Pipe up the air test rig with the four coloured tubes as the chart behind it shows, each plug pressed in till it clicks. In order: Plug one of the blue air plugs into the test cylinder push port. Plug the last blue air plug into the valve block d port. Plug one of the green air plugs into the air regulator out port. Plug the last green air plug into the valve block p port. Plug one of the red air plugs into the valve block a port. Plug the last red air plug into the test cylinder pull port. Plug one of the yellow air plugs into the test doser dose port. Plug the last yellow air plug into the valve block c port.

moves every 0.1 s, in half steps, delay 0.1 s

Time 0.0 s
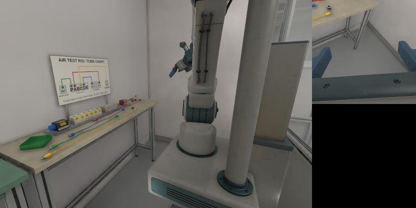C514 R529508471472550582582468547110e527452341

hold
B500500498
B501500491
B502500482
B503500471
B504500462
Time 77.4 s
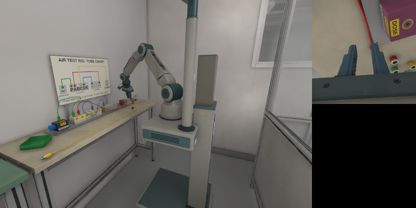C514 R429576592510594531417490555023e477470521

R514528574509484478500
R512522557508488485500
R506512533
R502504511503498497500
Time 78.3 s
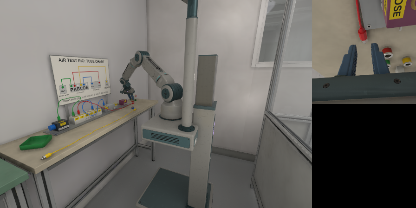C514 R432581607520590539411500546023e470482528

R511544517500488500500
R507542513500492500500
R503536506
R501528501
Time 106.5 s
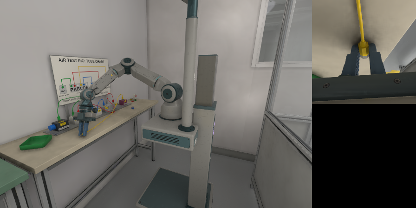C514 R391591428495591458599500489015e445497511

R495440515518488511500
R495438515525482515500
R495438518529480517500
R495440524529478517500e527448473
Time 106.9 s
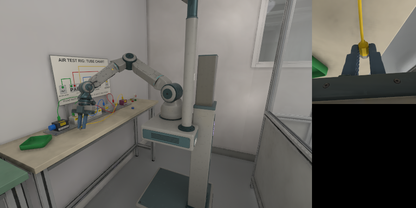C514 R390580431492594467600508497015e449488509

R494444529529478517500e528452477
R493450536529480517500e531454480
R494452544530480518500e535454479
R494460549530478518500
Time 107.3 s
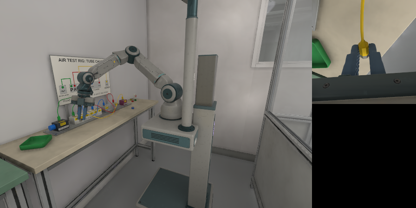C514 R389569436483597485597519514015e455477504

R493468555530478518500
R495476559530480518500
R495482559530480518500
R496486561532478517500
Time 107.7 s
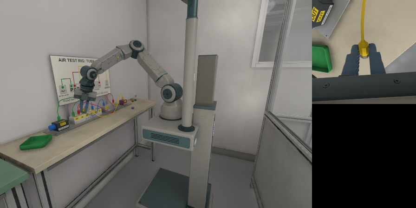C514 R388563445473596499592526531015e463469501

R496490564530478515500
R496490564529478517500
R493492563530480518500
R492492562530480518500e526480493
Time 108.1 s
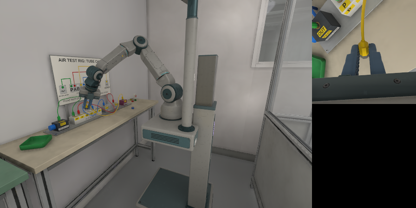C514 R386560460459590516581528552015e470463499

R492492562530480518500e523482495
R490494563530480518500
R489494562529478517500
R485496560529478517500
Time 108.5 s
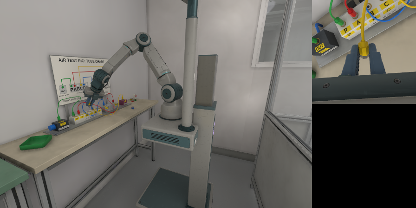C514 R385559472445579526568525568015e475459497

R483496562530478518500
R478498558529478520500
R472500555529480520500
R465504554530480518500
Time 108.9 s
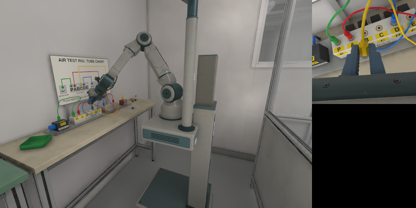C514 R381558484431565532554517582015e476459499

R461506549530478518500
R456514546529480517500
R454524545525482515500
R459536535518486511500
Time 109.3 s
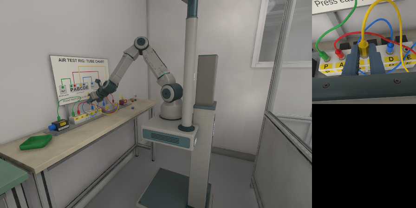C514 R374559493420551532541507591015e471465506

R472542523
R487534509
R496518501
hold
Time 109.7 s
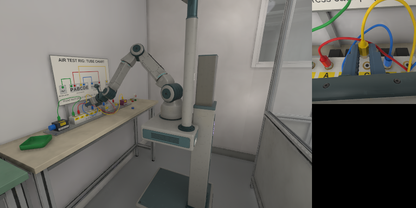C514 R367567500415543531534500594015e464475513

hold
hold
hold
hold
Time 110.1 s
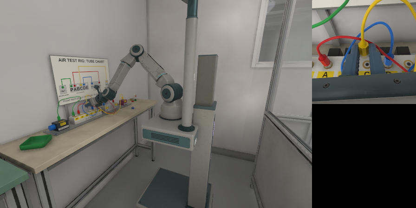C514 R367568500415543531534500594015e464475513

R501504501
R501508501
R504512502
R504512502
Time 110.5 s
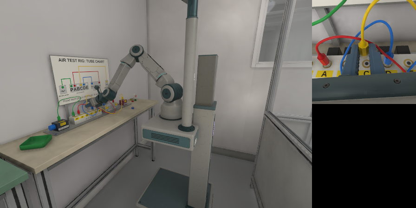C514 R367569500415543531534500594015e463476514

R504512502
R504512502
R503512500
R501512501
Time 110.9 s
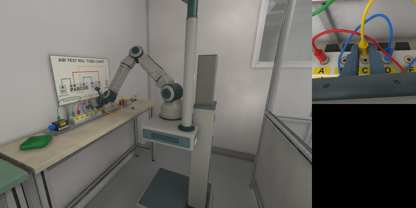C514 R368571500415543531534500594015e462477515

R496512501
R494510503
R494510503
R497510503
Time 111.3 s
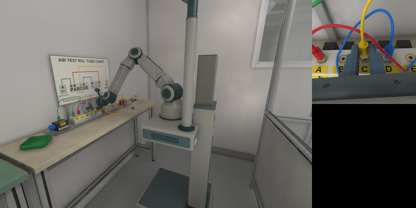C514 R367573500415543531534500594015e461479515

R499512501
R499516501
R499518501
R499520501
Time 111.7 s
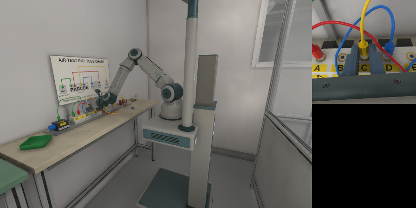C514 R367575500415542531534500594015e460481516

R499524501499500499500
R499526501
R499524501
R499528501
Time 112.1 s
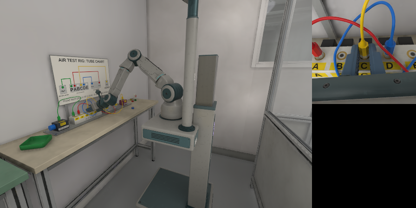C514 R367576500414540532534500594015e459483517

R497502500499500499500
R497504500499500496500
hold
hold
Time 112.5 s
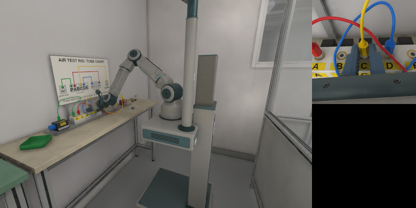C514 R367576500414541532534500594015e459482517

hold
hold
R497500503497500497500
R497498503
hold
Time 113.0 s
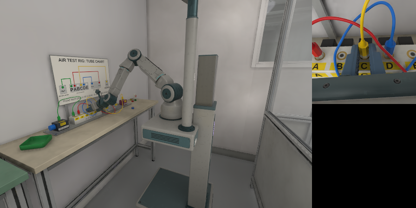C514 R367576500415541531534500594015e459482517

hold
R499498501500500500510
R499498501500500500508
hold
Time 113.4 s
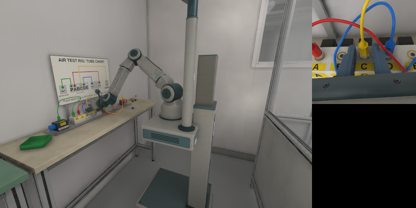C514 R367576500415543531534500594024e459482516

hold
R510494496
R530486489
R553472478
R572460472499500496500
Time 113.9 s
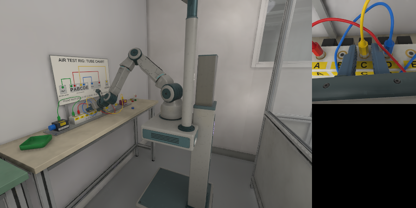C514 R369575500415542531534500594023e461480516

R581448469498500491537
R583438470496500490500
R582430468495500488500
R579426471495500488500
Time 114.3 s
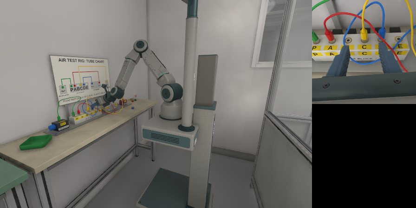C514 R385565494417546530534500594060e473466510

R576426471496500487500
R571428473496502487500
R560438477495502488500
R546454482498500491500
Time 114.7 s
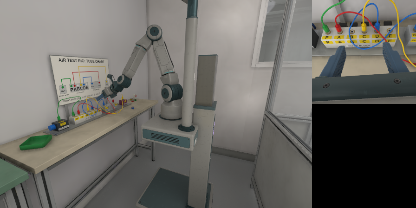C514 R400550488421554529534500594060e496448490

R529474490
R512488495
R504496499499500499500
hold
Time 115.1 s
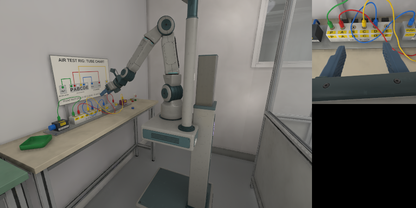C514 R407543486423557528534500594060e510444473

hold
hold
hold
hold
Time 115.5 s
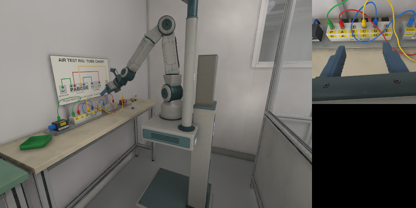C514 R407543486423557528534500594060e510444472

hold
hold
hold
hold
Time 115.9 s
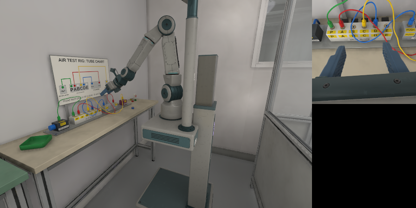C514 R407543486423557528534500594060e510444472

hold
